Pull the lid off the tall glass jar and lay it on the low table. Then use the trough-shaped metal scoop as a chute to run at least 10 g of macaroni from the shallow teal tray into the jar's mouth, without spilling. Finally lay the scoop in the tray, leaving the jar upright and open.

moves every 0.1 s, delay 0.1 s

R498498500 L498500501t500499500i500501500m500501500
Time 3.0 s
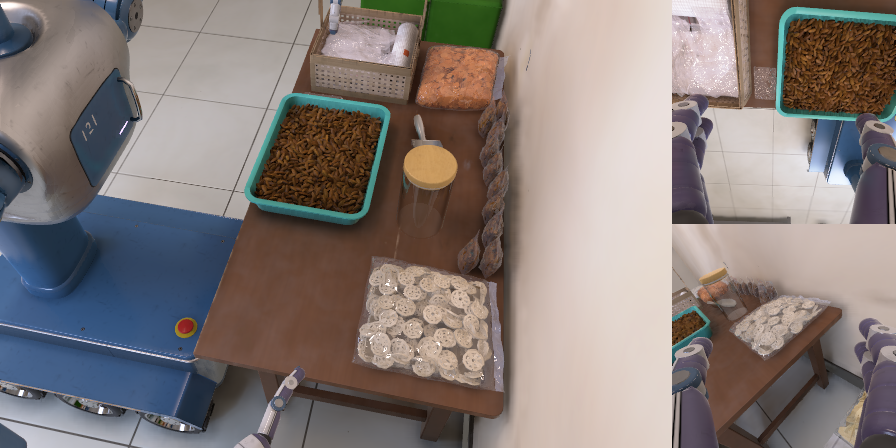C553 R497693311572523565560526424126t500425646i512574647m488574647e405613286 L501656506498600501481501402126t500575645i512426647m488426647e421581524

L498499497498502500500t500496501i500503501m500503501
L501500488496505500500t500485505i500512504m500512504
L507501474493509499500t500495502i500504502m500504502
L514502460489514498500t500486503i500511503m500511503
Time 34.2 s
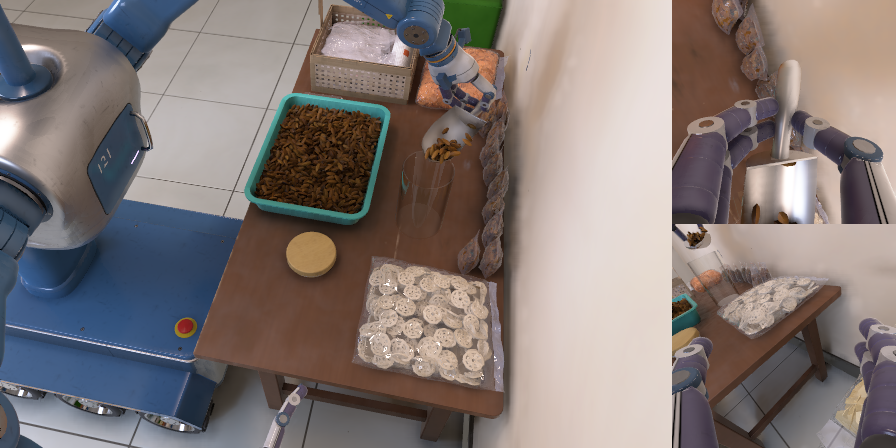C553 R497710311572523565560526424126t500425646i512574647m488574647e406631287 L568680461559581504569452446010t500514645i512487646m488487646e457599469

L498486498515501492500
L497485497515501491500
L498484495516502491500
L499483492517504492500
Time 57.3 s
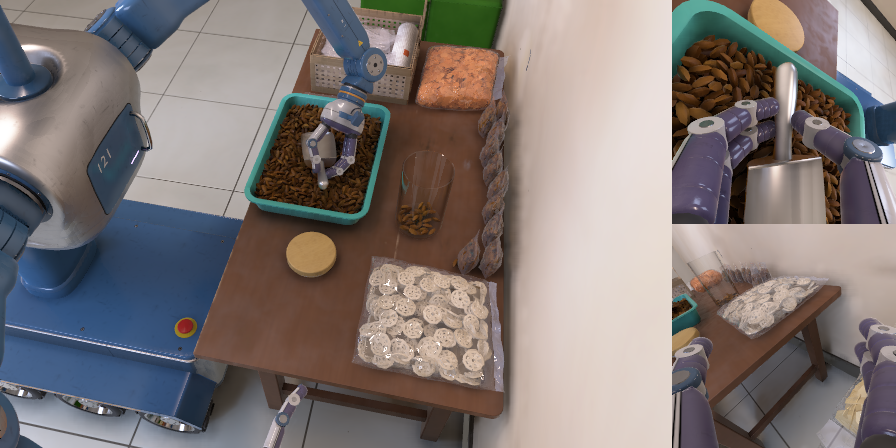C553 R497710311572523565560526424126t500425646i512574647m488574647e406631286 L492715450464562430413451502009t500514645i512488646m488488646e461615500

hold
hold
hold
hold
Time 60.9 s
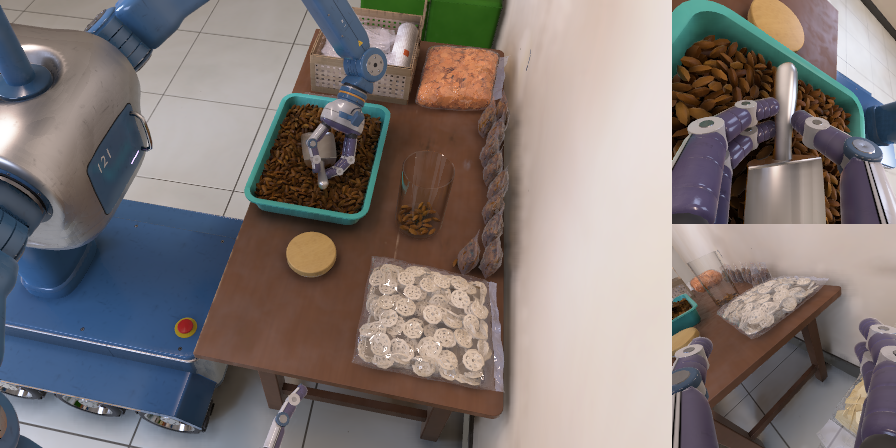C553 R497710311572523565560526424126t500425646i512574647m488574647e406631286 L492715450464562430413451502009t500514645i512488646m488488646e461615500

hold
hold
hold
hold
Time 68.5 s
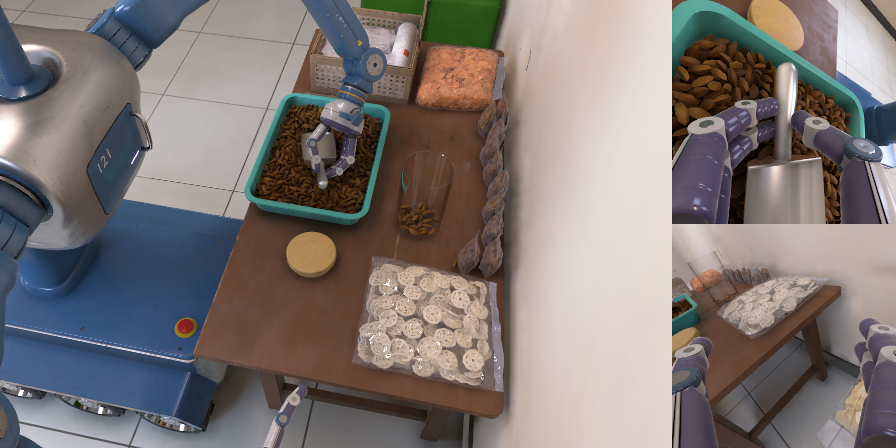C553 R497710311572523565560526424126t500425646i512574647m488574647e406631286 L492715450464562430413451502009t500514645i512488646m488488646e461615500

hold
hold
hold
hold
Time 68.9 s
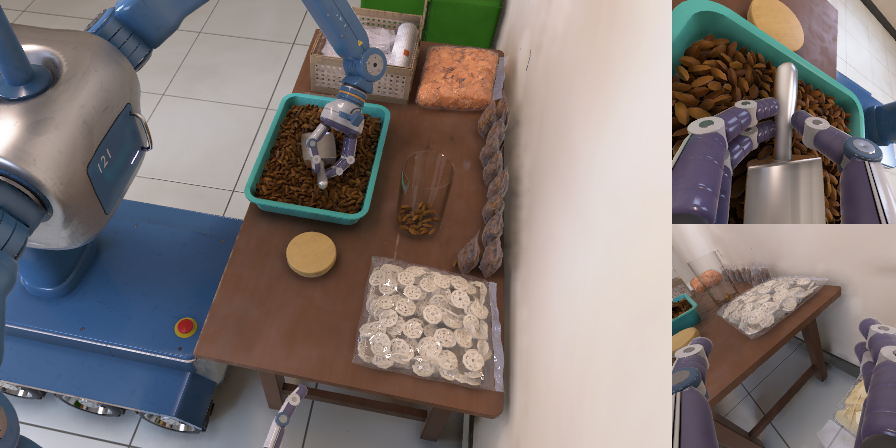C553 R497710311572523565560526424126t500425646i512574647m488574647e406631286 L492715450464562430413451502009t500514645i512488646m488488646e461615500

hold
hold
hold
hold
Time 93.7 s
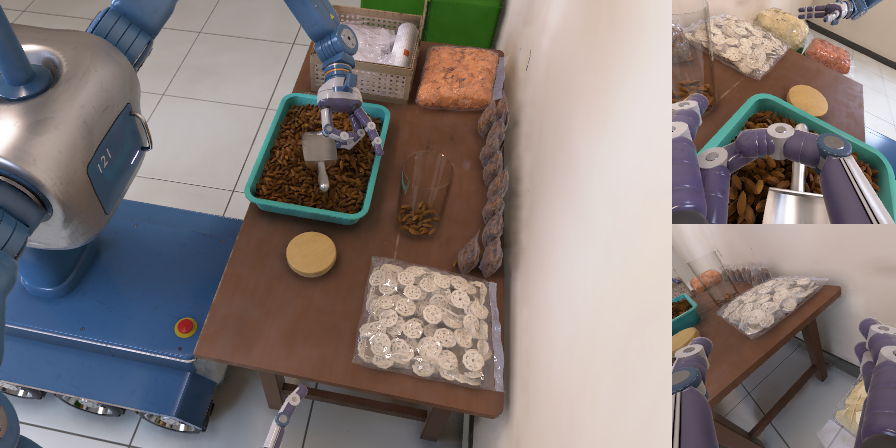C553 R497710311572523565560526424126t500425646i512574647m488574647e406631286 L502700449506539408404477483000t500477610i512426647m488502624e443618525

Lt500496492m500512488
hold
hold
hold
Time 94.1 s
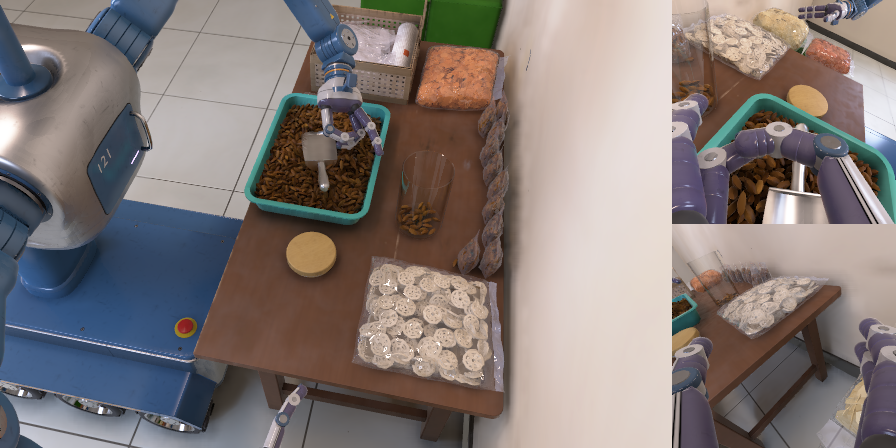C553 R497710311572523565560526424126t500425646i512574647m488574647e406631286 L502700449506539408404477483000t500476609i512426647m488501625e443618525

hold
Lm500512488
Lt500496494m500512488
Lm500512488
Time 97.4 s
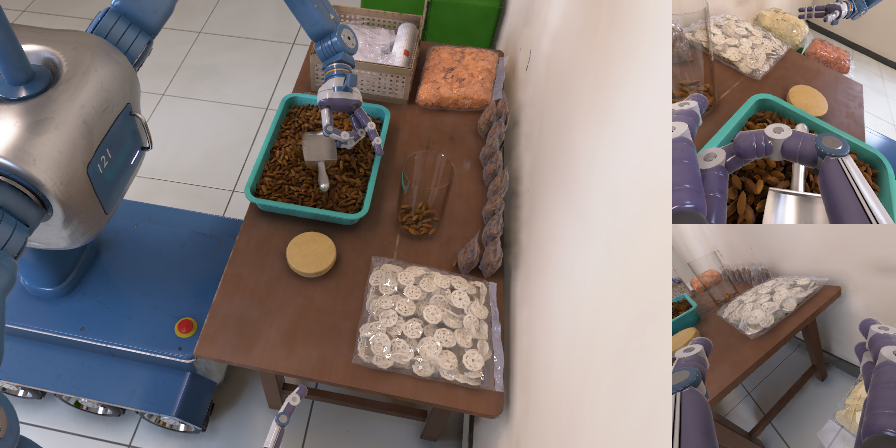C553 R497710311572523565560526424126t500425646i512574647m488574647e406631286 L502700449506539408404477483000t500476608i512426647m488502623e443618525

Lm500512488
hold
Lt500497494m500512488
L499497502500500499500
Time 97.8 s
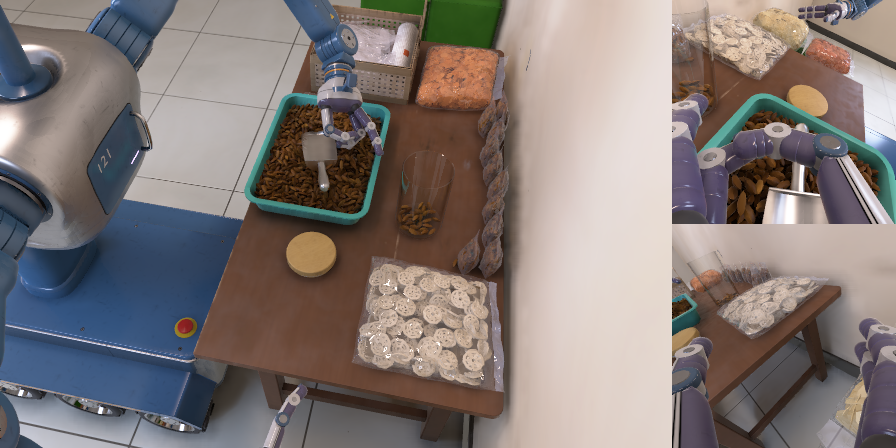C553 R497710311572523565560526424126t500425646i512574647m488574647e406631286 L502700449506539408404477483000t500476608i512426647m488501623e443618525

L504494500500498496500
L512489497500495493500
L525480495500491486500t500497495
L536473494501487480500t500497496m500512488
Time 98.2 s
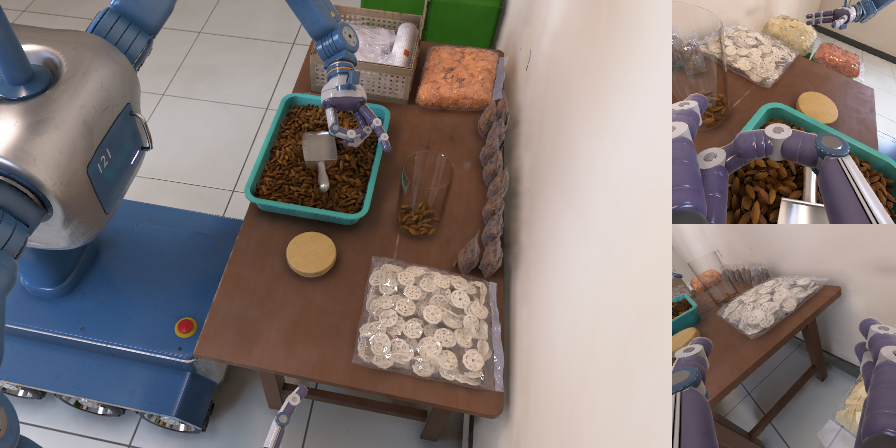C553 R497710311572523565560526424126t500425646i512574647m488574647e406631286 L507697448514538409404485478000t500476608i512426647m488502623e443617524

L540470497504483477500
L541470502508481477500t500496497m500511488
L536473507512481480500m500511488
L530478512515482484500
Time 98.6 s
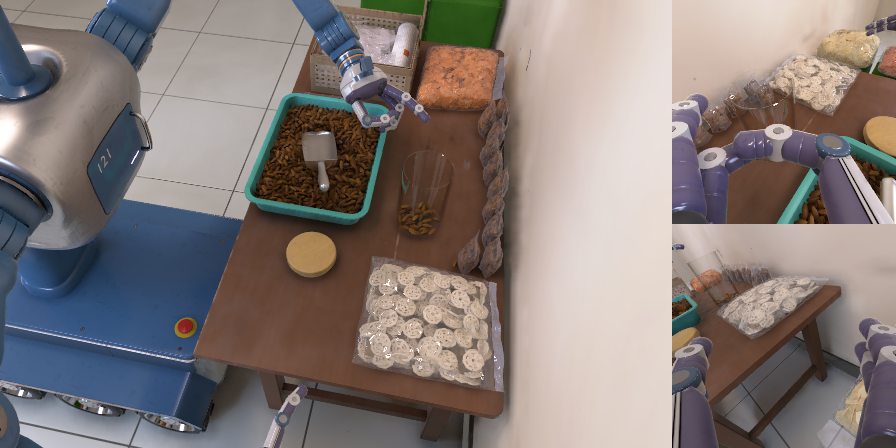C553 R497710311572523565560526424126t500425646i512574647m488574647e406631287 L527685447548536420412519456000t500475608i512426647m488502622e441610521

L521485516519485488500t500497495
L513490518522487492500m500512488
L505496519523489498500t500497496
L500501520523492502500t500497496
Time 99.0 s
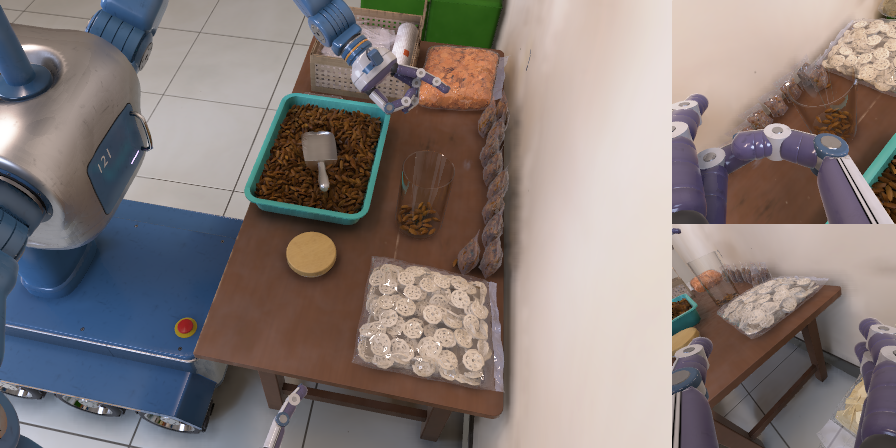C553 R497710311572523565560526424126t500425646i512574647m488574647e406631287 L536680454568548444427546450000t500475608i512426647m488501623e437601516

L495504520525496505500t500498494m500512488
L492506519527498508500t500498493m500512488
L493503515525500509500
L495499505519503508500
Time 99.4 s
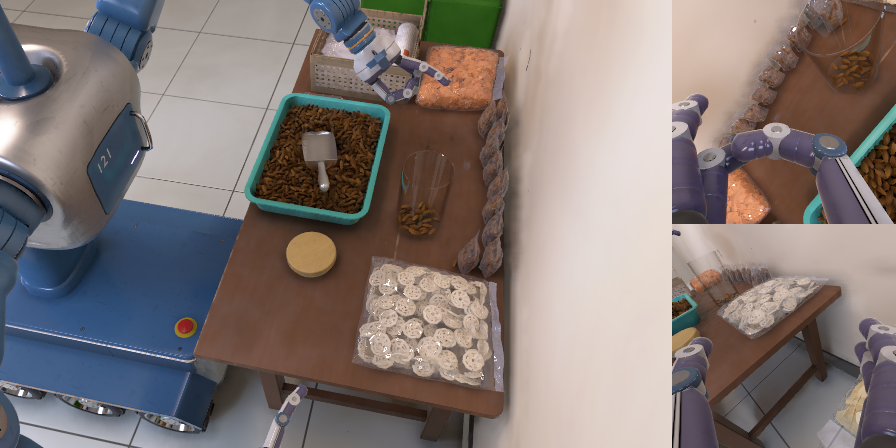C553 R497710311572523565560526424126t500425646i512574647m488574647e406631287 L536681463564570470424555465000t500475607i512426647m488501623e435592507

L497498498514505507500t500498495m500512488
L498497497513505506500
L503493487516508507500t500497496m500512488
L508488471518513509500
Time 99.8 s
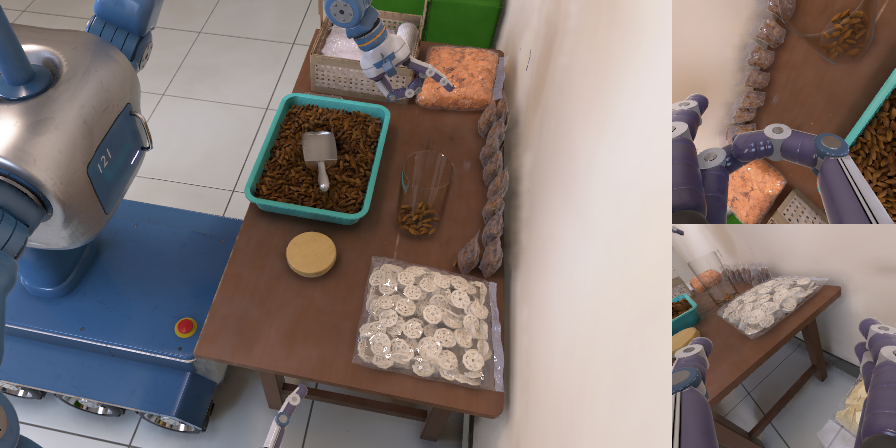C553 R497710311572523565560526424126t500425646i512574647m488574647e406631287 L537680462554583484416552484000t500476607i512426647m488502622e437586492

L506488455516517509500t500497497m500511488
L502490443512519508500m500511488
L500495439507518508500t500497499m500511488
L498502442503516508500m500511488
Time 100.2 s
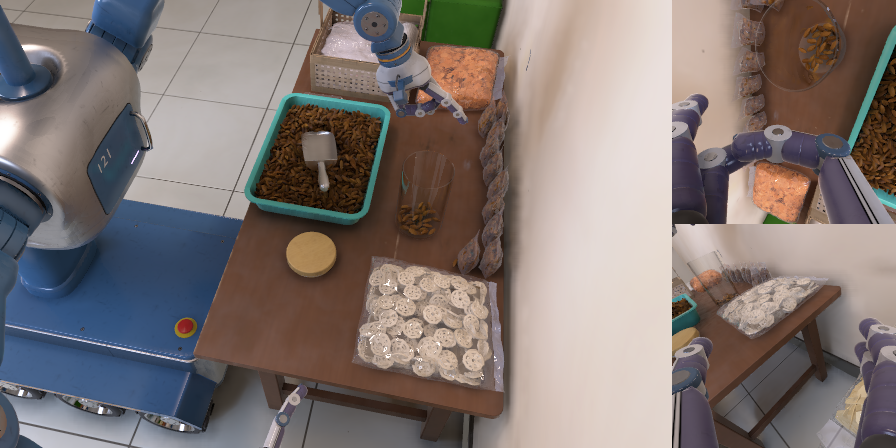C553 R497710311572523565560526424126t500425646i512574647m488574647e406631286 L539676441539592492410540517000t500475607i512426647m488503621e441585463

L499511447501512508500m500511488
L500518449500508509500t500497498
L500521458499504509500t500497497
L499522469498502508500m500511488
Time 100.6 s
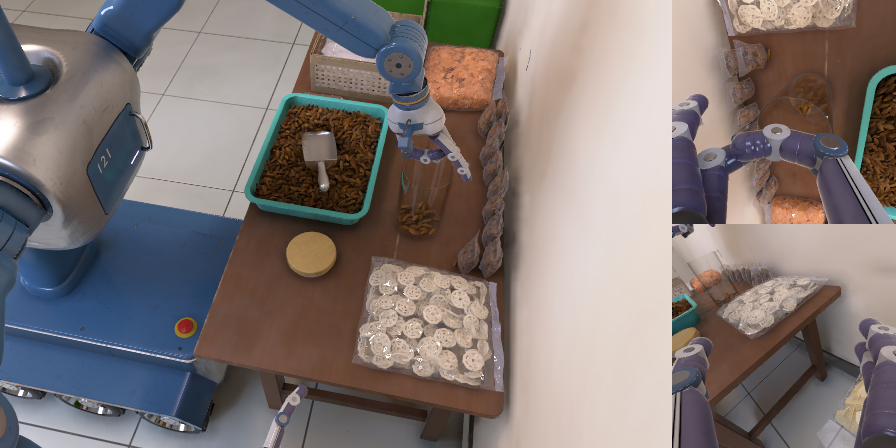C553 R497710311572523565560526424126t500425646i512574647m488574647e406631286 L539682417525596490409527533000t500475607i512426647m488502621e447594444

L499526477499500507500
L498534479500499506500t500497498m500511488
L499541486502497505500m500511488
L499543495503496504500m500511488
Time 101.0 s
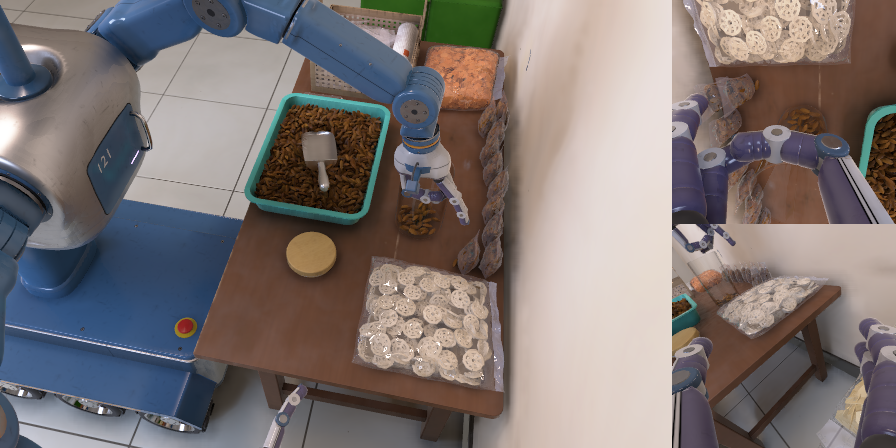C553 R497710311572523565560526424126t500425646i512574647m488574647e406631286 L539696406514599490407517533000t500475607i512426647m488502620e455607437

L498540501503496502500m500511488
L497539503503497501500m500511488
L497531503502498501500
L497519502501498500500
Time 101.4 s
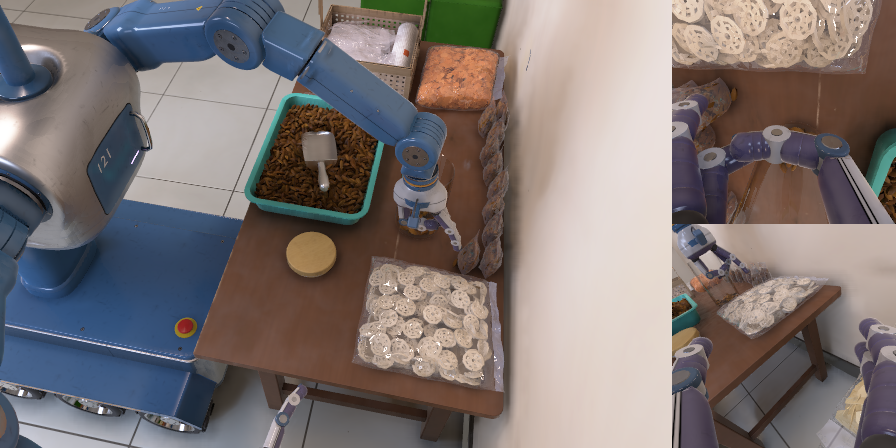C553 R497710311572523565560526424126t500425646i512574647m488574647e406631286 L539715406510599496405511528000t500475606i512426647m488503620e461619435

L497508502501499500500
L497502501
Lm500511488
hold
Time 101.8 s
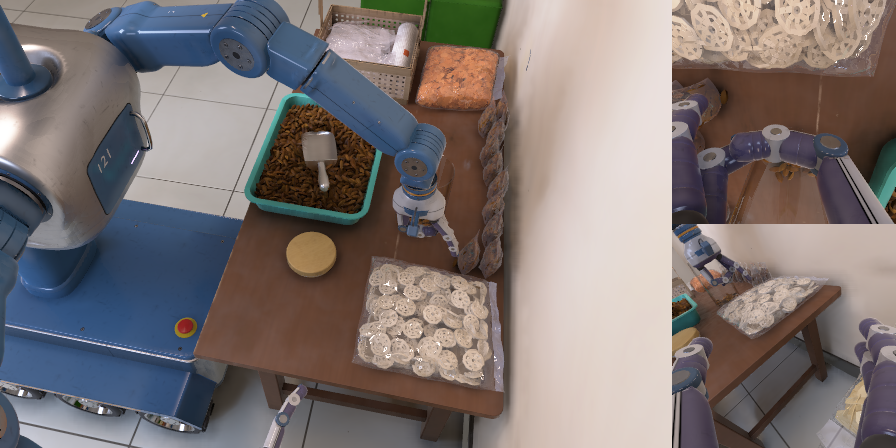C553 R497710311572523565560526424126t500425646i512574647m488574647e406631287 L539718407510600498404510527000t500474607i512426647m488502620e463623434

Lt500498499
L498501499500499499500m500511488
L499505498499498498500
L499510497499498497500t500498498m500511488
L500514495499497497500
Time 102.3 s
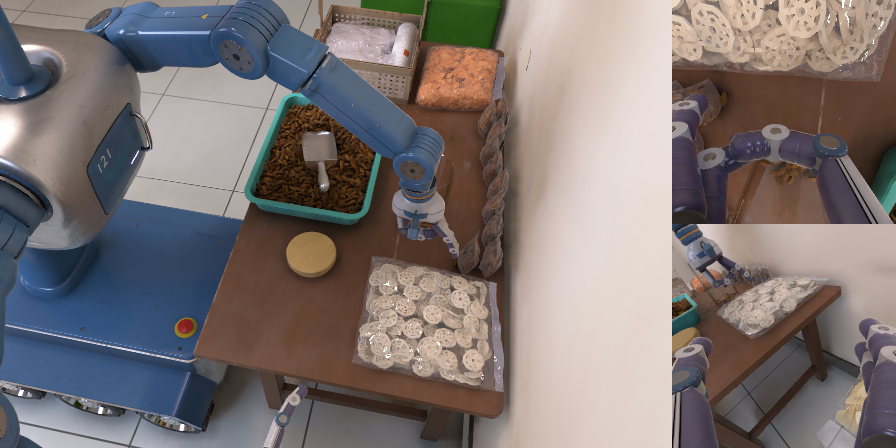C553 R497710311572523565560526424126t500425646i512574647m488574647e406631286 L539720406512599497404512525000t500474607i512426647m488502621e463623434

L500516495499497497500
L499516496499498497500t500498499m500511488
L498513498m500511488
L498511499500500498500m500511488
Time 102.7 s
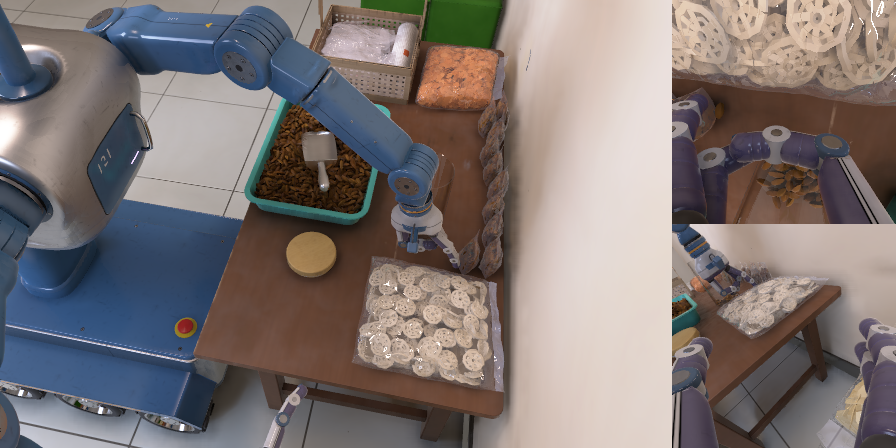C553 R497710311572523565560526424126t500425646i512574647m488574647e406631287 L540728404516599497404516521000t500474606i512426647m488503619e464627433

L498510500
L498509500499499499500
L496506501499495499500
L493502502500491499500t500498499
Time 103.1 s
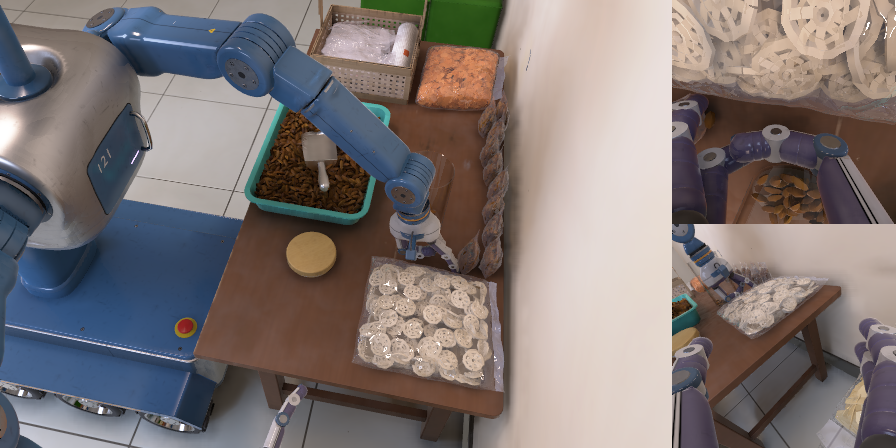C553 R497710311572523565560526424126t500425646i512574647m488574647e406631287 L540733404517598496403518519000t500474606i512426647m488502620e464630432

L493498502500490500500t500498498m500511488
L493498502500490500500
L493499502500492500500t500498499m500511488
L494499502500494500500m500511488
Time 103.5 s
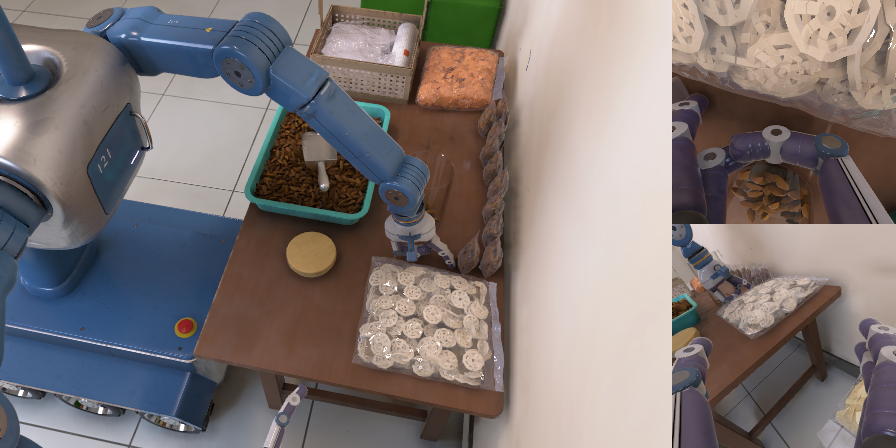C553 R497710311572523565560526424126t500425646i512574647m488574647e406631287 L538733405518598499402518505000t500474606i512426647m488503619e463629431

Lm500511488
hold
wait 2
Lt500498499m500511488
Lt500498498
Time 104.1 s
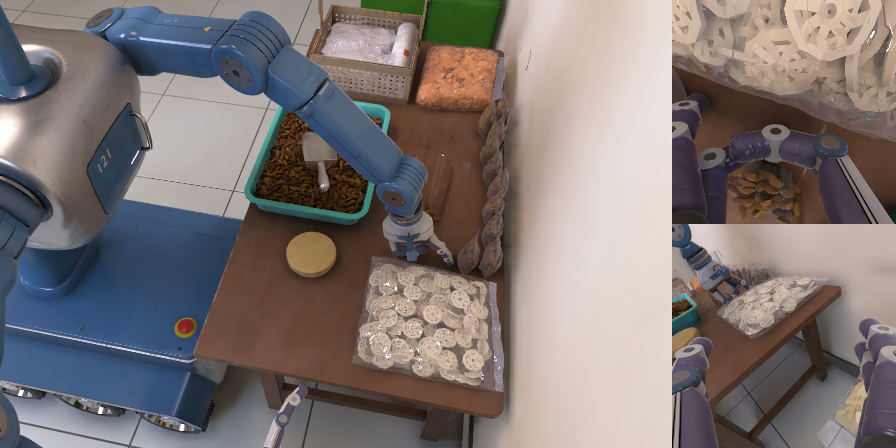C553 R497710311572523565560526424126t500425646i512574647m488574647e406631286 L537733405518598500402518501000t500474606i512426647m488502620e463628431

Lt500498499
hold
Lm500511488
Lm500511488
hold
hold
hold
Lm500511488
Lt500498499
hold
hold
hold
Lm500511488
Lm500510488
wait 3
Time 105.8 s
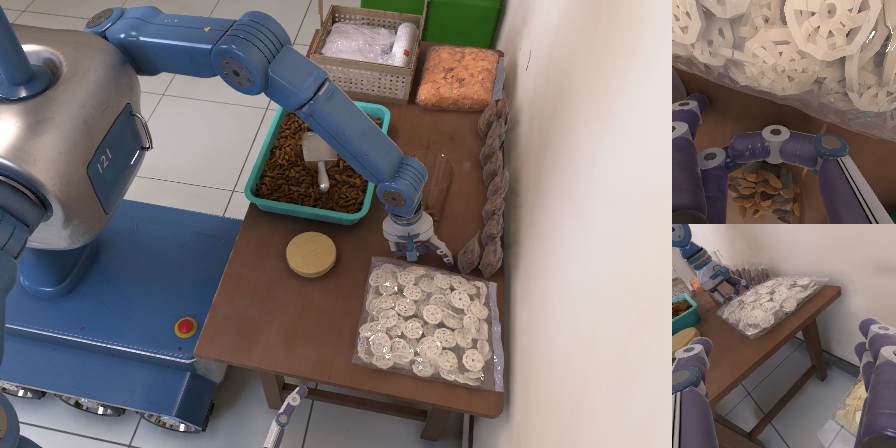C553 R497710311572523565560526424126t500425646i512574647m488574647e406631287 L537733405518598500402518501000t500474606i512426647m488502620e463628431

Lt500498499m500511488
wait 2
Lt500498499
hold
Lm500511488
L497498500
L497497500499500500500m500511488
L498495500
L498491500499499501500
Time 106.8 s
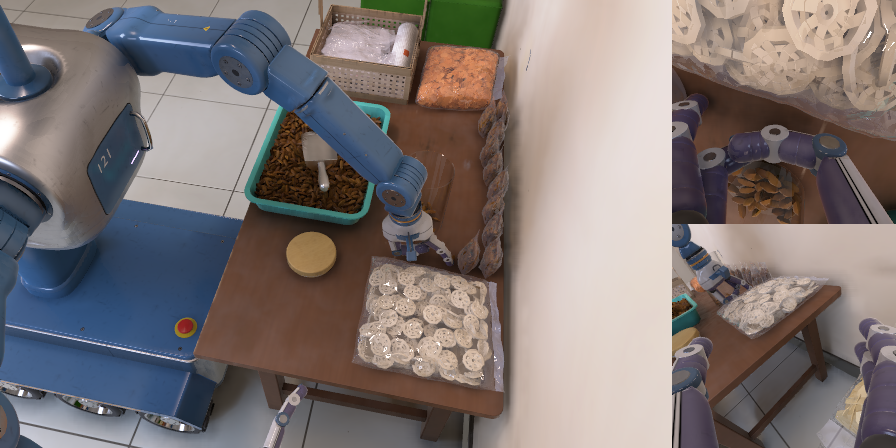C553 R497710311572523565560526424126t500425646i512574647m488574647e406631287 L537733405518598500402518501000t500474606i512426647m488502620e463627431

L497488500500497502500
L498488501500492502500m500511488
L500491502500487502500
L503495503500484502500m500511488
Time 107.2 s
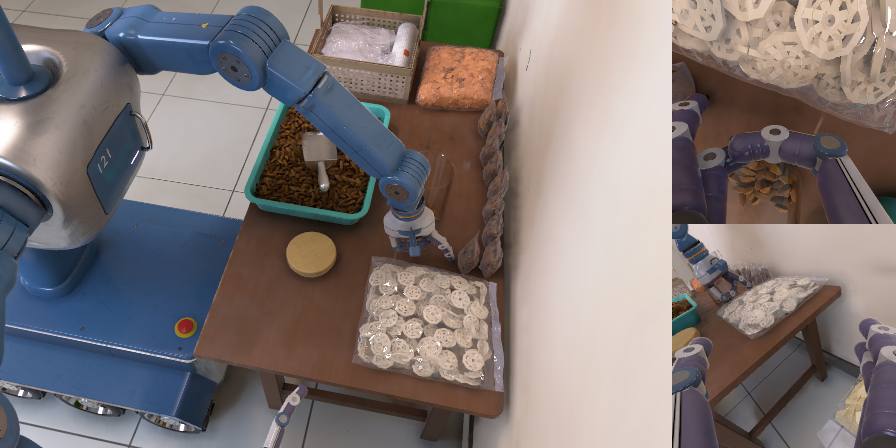C553 R497710311572523565560526424126t500425646i512574647m488574647e406631286 L537729405516599500401516495000t500474606i512426647m488502620e462626431

L506498503499484502500
L506499503499487502500
L504500502500491501500
L501500501
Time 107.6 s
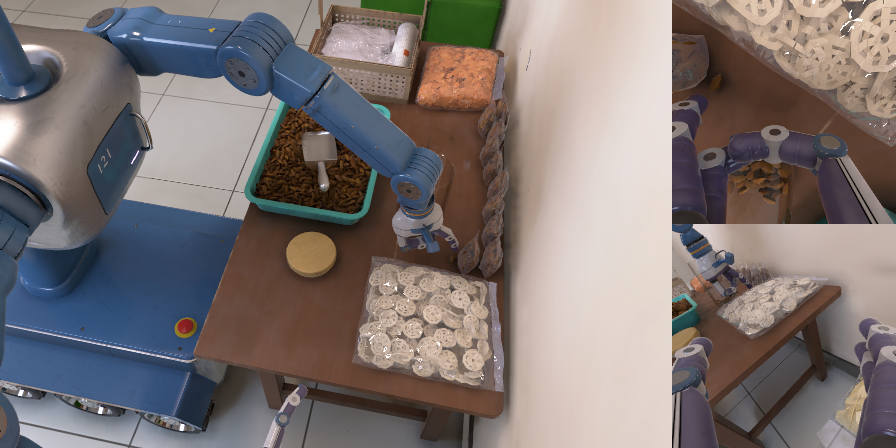C553 R497710311572523565560526424126t500425646i512574647m488574647e406631287 L540728406512599503405512473000t500474606i512426647m488503619e465630433

L499499501500499500500m500511488
hold
Lm500511488
Lt500499499
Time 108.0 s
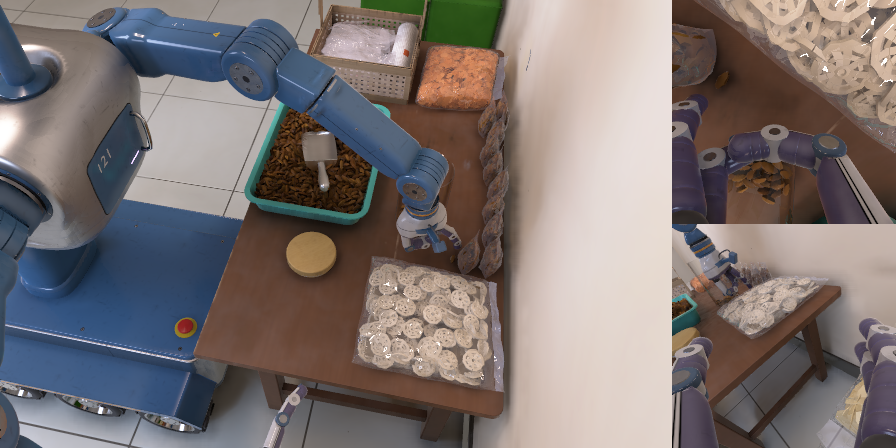C553 R497710311572523565560526424126t500425646i512574647m488574647e406631287 L541728406511599504406512469000t500474606i512426647m488503620e466633433

L496500500
L496503500500502499500
L495506500500503499500t500498500m500511488
L494509499499503500500m500510488
L492506499499505500500m500510488
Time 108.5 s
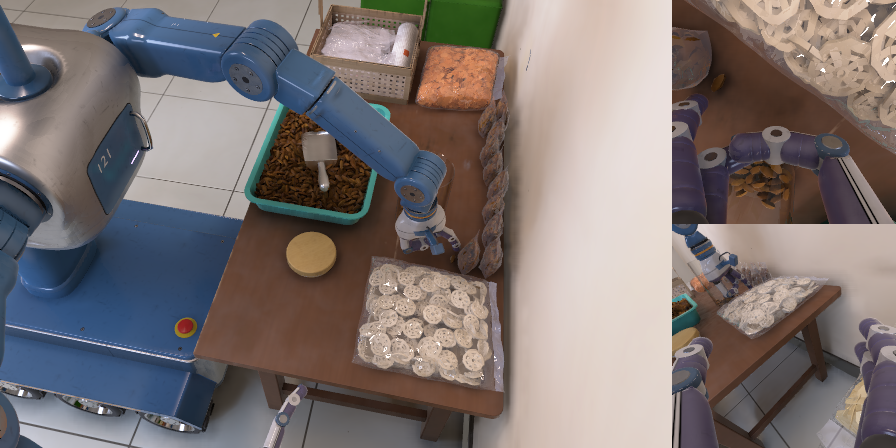C553 R497710311572523565560526424126t500425646i512574647m488574647e406631287 L541730406512599504405513471000t500474606i512426647m488504618e465633433

L490502500500508499500
L488498501500510499500t500498499
L488498502500511500500t500499498m500511488
L490499503500510500500
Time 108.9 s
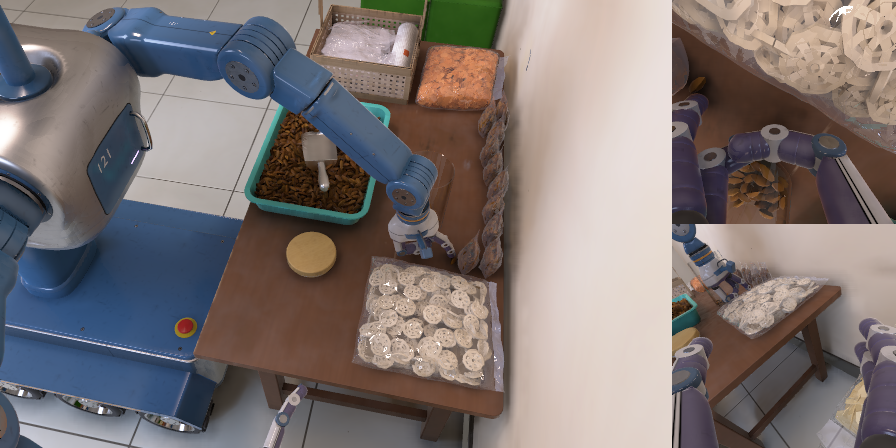C553 R497710311572523565560526424126t500425646i512574647m488574647e406631286 L538732406513599502403513481000t500474606i512426647m488503620e464630432

L492499502500508500500t500498499
L495498501t500498500
Lm500510488
hold
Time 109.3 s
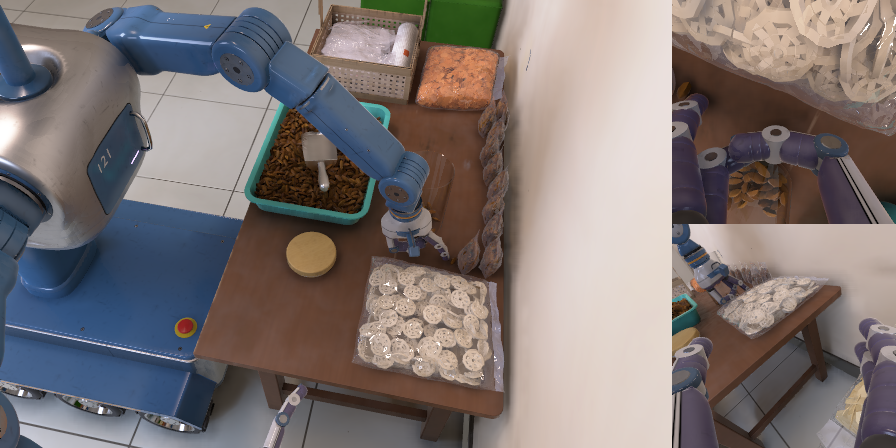C553 R497710311572523565560526424126t500425646i512574647m488574647e406631286 L535732407513599501401513492000t500474606i512426647m488503619e463627432

hold
L497496501500503500500
L498493501500506499500
L501492499500510498500
L504494497500515497500
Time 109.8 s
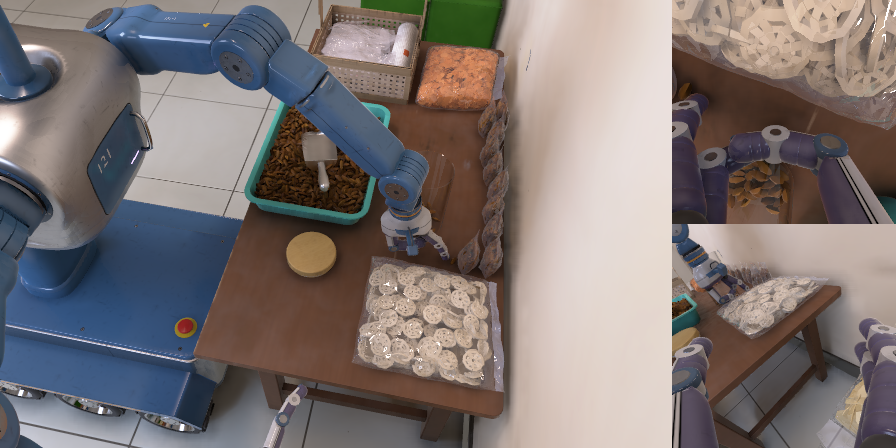C553 R497710311572523565560526424126t500425646i512574647m488574647e406631287 L535731407513599500401513496000t500474606i512426647m488503619e463626432

L507497497500517497500
L508500496499516497500
L506505497499511497500m500510488
L502508499499506497500
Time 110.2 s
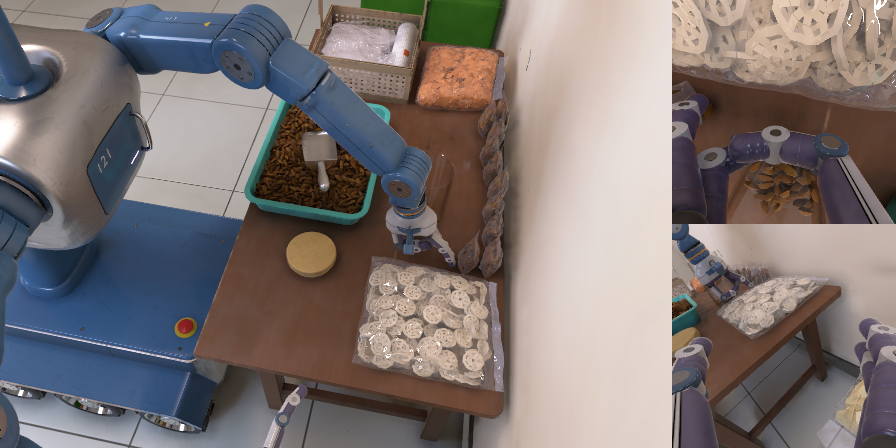C553 R497710311572523565560526424126t500425646i512574647m488574647e406631287 L539730405517598496404518520000t500474606i512426647m488503619e463627433

L499508500499501498500m500510488
L497505501500496499500
L495502502500490499500
L494500503500485499500
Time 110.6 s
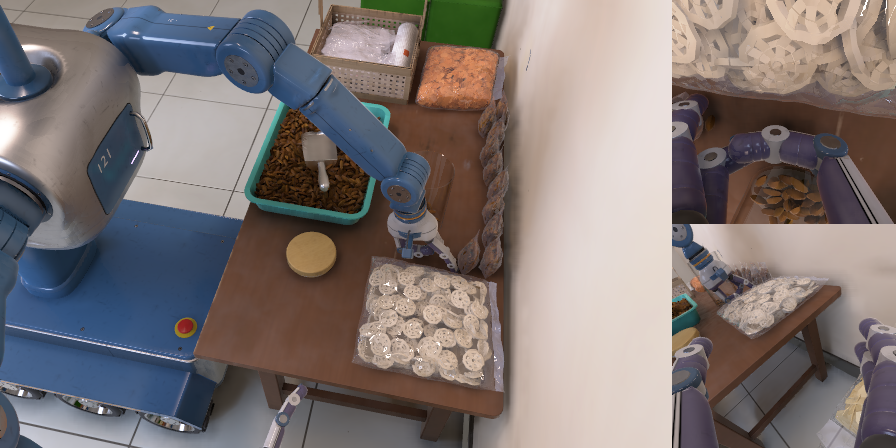C553 R497710311572523565560526424126t500425646i512574647m488574647e406631287 L540734405520598496404520522000t500474605i512426647m488503619e464629433

L495498503500483500500t500498499
L496498502500483501500
L496498501500487501500t500498500
L496498500500491501500
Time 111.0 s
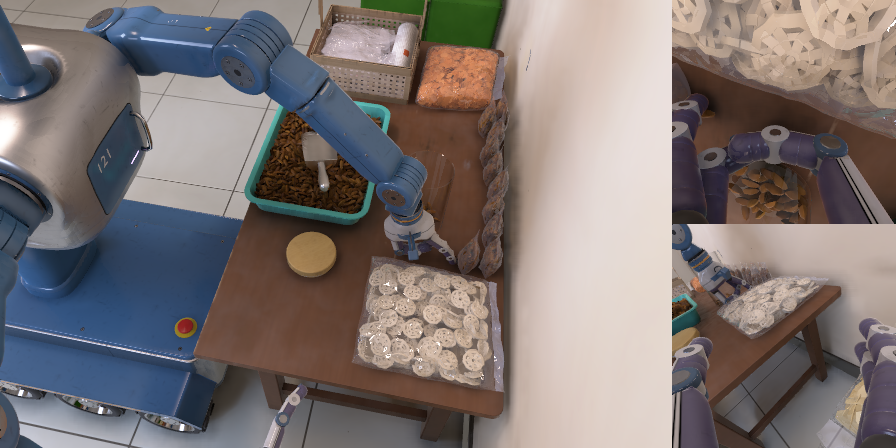C553 R497710311572523565560526424126t500425646i512574647m488574647e406631287 L539734406520598501402520498000t500474605i512426647m488503618e463628431

L497498500500495501500m500510488
Lm500510488
hold
hold
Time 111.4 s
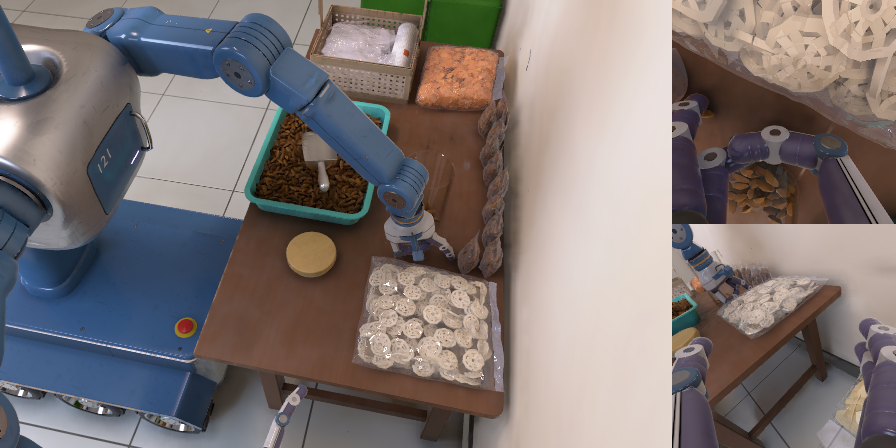C553 R497710311572523565560526424126t500425646i512574647m488574647e406631287 L538734406519598502402519489000t500474605i512426647m488503619e463629431

Lt500499500m500511488
hold
L498498500
L498495500
L498492500499500501500t500498500m500510488
L499489500499496502500m500510488
L500489500499491502500
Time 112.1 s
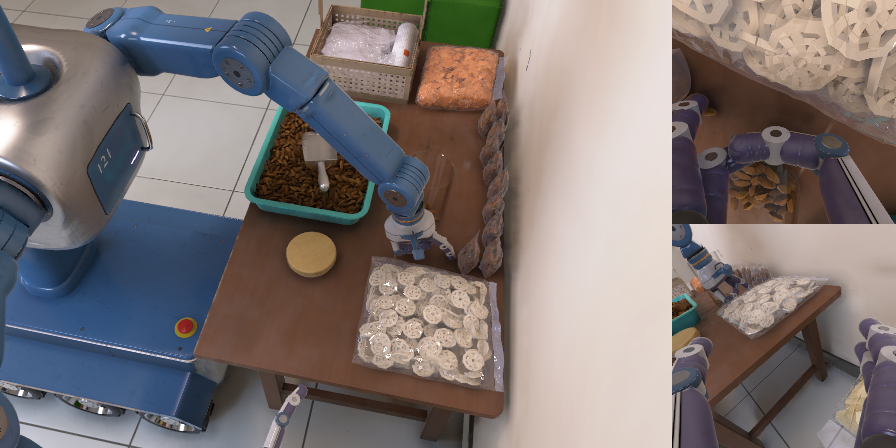C553 R497710311572523565560526424126t500425646i512574647m488574647e406631287 L538732406518598502402518489000t500474605i512426647m488504618e463628431

L501492500499486503500
L503496500499483503500t500498499
L503500501500486503500t500499499m500511488
L501504501500490502500
